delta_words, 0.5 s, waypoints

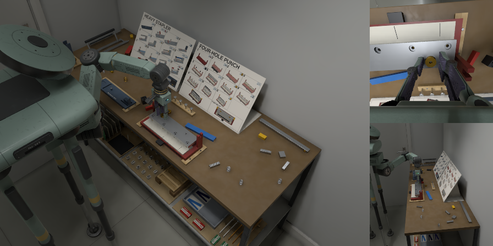R -107 1120 1113, 0 100 0, -66 0 76, 34. Base. Camera 1201, 0 73 68, 100 0 0

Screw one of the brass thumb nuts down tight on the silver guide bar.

R away 1 ccw 61 B500501500
